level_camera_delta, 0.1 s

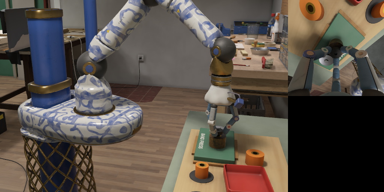R 232 410 926, 1 100 0, -99 1 12, 28, tips 0 -22 147, 19 11 147, -18 11 147. Base. Camera 502, 0 31 95, 100 0 0

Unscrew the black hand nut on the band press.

R500500500500500500483t500511495i485492492m514491492 B500500500
